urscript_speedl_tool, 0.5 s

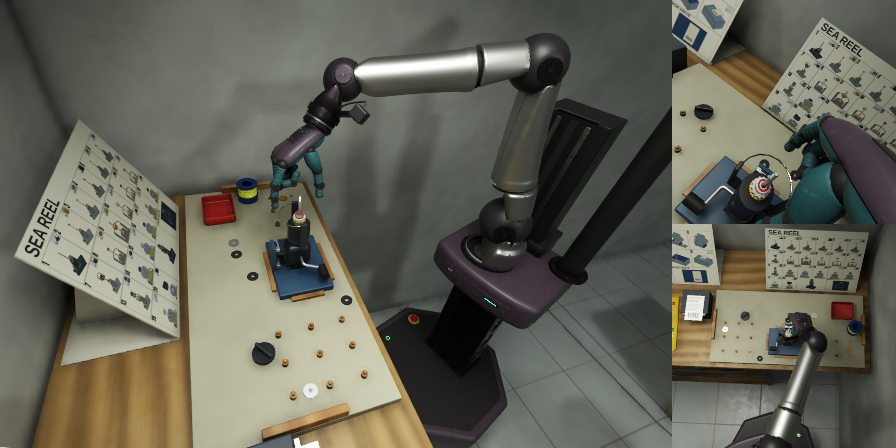R -40 411 565, 9 98 -17, -87 0 -49, 55, tips 15 -1 125, 15 94 126, 6 44 75, -9 40 66, -21 39 60. Base. Camera 1484, 6 64 77, 100 -9 0

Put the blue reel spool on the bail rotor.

speedl(in_tool([-0.225, 0.018, -0.009, -0.07, -0.02, 0.39]), a=5)
rq_move(136)
set_thumb([0.000, 0.003, 0.000])
set_index([0.000, -0.005, -0.001])
set_middle([0.000, 0.000, 0.000])
set_ring([-0.002, 0.000, 0.001])
set_little([0.001, -0.001, 0.002])
set_base([0.000, 0.000, 0.000])
